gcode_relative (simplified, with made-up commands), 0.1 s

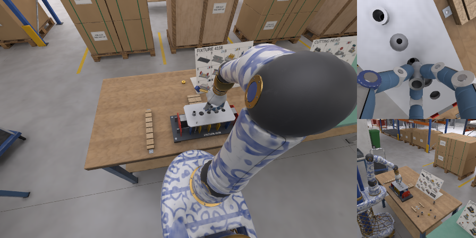R 397 -102 179, 17 0 -99, 48 -87 9, 13, tips 0 -12 146, 12 7 145, -15 8 146. Base. Camera 9 138 714, 54 -10 -83, -18 -98 0

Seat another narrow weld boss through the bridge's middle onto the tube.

G91 G1 X-0.2 Y0.3 Z-0.3 A0.0 B0.0 C0.0 S0.0
